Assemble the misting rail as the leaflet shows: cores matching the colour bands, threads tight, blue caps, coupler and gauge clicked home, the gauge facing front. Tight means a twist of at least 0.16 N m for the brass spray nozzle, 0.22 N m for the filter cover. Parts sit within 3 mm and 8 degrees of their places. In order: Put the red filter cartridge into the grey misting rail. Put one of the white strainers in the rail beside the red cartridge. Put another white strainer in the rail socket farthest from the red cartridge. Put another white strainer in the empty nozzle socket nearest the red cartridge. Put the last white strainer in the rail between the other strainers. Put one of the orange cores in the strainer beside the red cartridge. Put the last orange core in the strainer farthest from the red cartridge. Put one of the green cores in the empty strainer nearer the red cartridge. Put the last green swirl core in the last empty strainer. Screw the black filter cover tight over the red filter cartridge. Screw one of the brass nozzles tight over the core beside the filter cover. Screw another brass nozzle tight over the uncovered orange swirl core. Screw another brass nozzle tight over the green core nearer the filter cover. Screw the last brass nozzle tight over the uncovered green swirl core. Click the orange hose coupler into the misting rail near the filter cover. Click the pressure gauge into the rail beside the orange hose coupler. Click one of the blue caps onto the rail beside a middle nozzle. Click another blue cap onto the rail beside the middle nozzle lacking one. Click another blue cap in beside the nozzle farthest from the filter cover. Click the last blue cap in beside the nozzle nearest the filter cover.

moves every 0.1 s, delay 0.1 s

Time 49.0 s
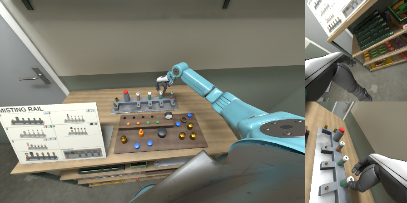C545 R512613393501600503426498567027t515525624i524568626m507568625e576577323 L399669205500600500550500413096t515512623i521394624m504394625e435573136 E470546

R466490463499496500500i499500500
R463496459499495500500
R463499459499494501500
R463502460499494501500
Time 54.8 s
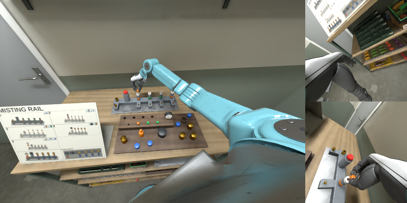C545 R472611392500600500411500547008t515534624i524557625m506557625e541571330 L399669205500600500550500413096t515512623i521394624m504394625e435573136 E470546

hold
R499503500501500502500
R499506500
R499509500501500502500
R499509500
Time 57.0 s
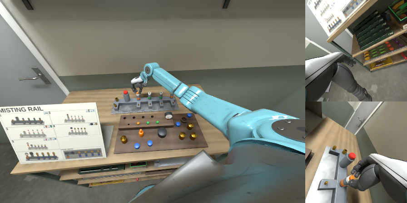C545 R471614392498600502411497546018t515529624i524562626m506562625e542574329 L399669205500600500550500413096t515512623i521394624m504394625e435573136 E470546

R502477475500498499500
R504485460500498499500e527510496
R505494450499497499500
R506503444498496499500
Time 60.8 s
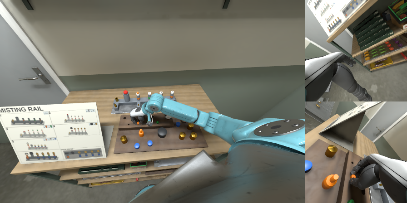C545 R476631339500600500406500534007t515535624i524558626m506558625e568593312 L399669205500600500550500413096t515512623i521394624m504394625e435573136 E470546

R519469519
R529471529
R535476535
R538481538
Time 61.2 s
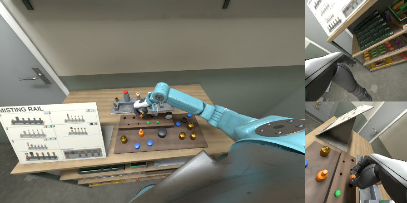C545 R483619346500600500406500534007t514535624i525557625m506557625e573587316 L399669205500600500550500413096t515512623i521394624m504394625e435573136 E470546

R539484539
R540486540
R540488540500501500500
R540489540
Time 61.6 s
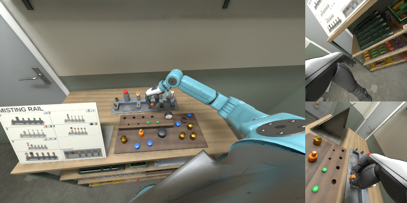C545 R500611362500600500406500534007t514535624i525557625m506557625e583578319 L399669205500600500550500413096t515512623i521394624m504394625e435573136 E470546

R540491540
R541493540
R540495540
R541497540
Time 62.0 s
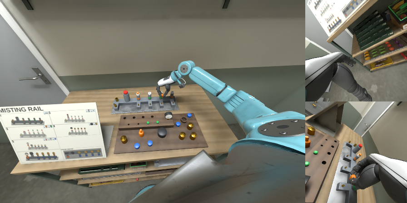C545 R517608379499600500406499534007t514535624i525557625m506557625e586572320 L399669205500600500550500413096t515512623i521394624m504394625e435573136 E470546

R539500539
R531506531
R521510521
R510510510t503511497i498492498
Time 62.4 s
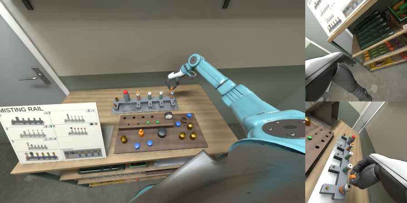C545 R532608395499600500406499535007t514535624i525557625m506557625e583568324 L399669205500600500550500413096t515512623i521394624m504394625e435573136 E470546

R503507504
hold
hold
hold
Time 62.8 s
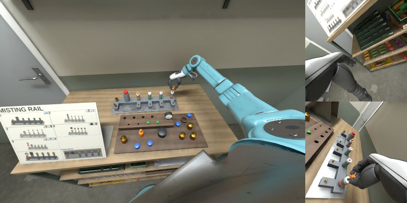C545 R535611398499600500406500535007t515535624i525558626m506557625e581568325 L399669205500600500550500413096t515512623i521394624m504394625e435573136 E470546

hold
R500504500499500500500
R500507500498500501500
R499509500
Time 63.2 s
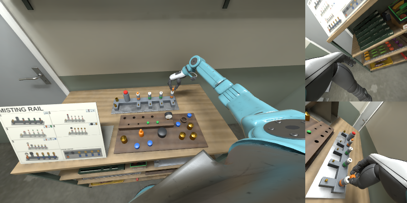C545 R535611398500600500406500535007t515535624i525557626m506557625e581568325 L399669205500600500550500413096t515512623i521394624m504394625e435573136 E470546

R500509501t502511496i497492497m500497499
R500508500
R500507500
R500505500
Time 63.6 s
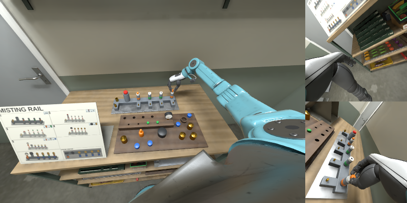C545 R535615398499600498406500535007t515535624i524558626m506557625e579569325 L399669205500600500550500413096t515512623i521394624m504394625e435573136 E470546

R500504500
hold
hold
Rt502509497i499494497m500498499
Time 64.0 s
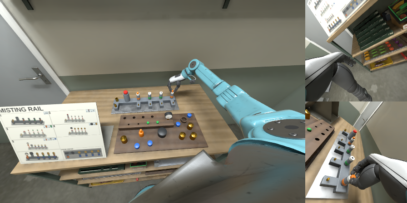C545 R535616398499600498406499535007t515535624i524558626m506557625e579570325 L399669205500600500550500413096t515512623i521394624m504394625e435573137 E470546

Rt501503499i500498499m500499500
Rt500499500i500501500m500501500
Rt500499500i500501500m500502500
Rt500498500i499502500m500502500
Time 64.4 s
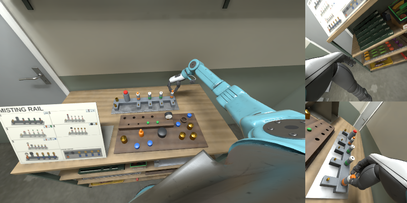C545 R535616398499600498406499535009t515534624i524559626m506558625e579570325 L399669205500600500550500413096t515512623i521394624m504394625e435573136 E470546

R500498500t500498500i499502500m500503500
R500489500t500495500i500507500m500506500
R499477499i500506500
R495468490t500497500i500504499
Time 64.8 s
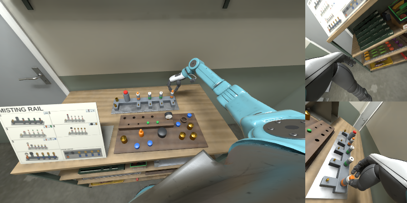C545 R535614397499600498406499535017t515531624i523563626m506562625e580570325 L399669205500600500550500413096t515512623i521394624m504394625e435573136 E470546

R489466479m501501500
R483474465i500499500
R477483455500500500500
R474493449
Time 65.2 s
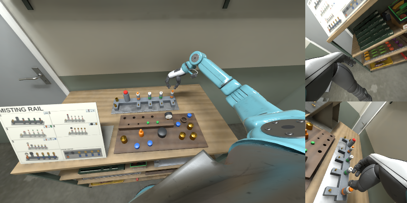C545 R531602389499600499406500535021t515529624i523565625m506565625e587567323 L399669205500600500550500413096t515512623i521394624m504394625e435573136 E470546

R474501448
R474508448
R474513449500500500500e513501488
R475519451
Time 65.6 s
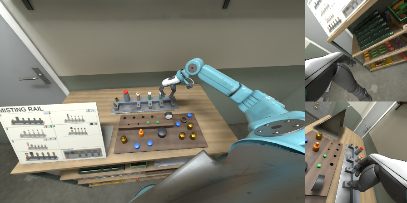C545 R520602368500600500406500535021t515529624i523565626m507565625e596568316 L399669205500600500550500413096t515512623i521394624m504394625e435573136 E470546

R476524453
R478531457
R481536462
R487536474
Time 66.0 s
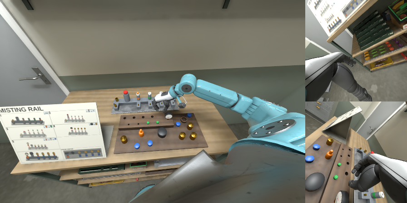C545 R509614346500600500406500535021t515529624i523565626m507565625e598572311 L399670205500600500550500413096t515512623i521394624m504394625e435573136 E470546

R493532486
R498521495
R500511499
R500504500
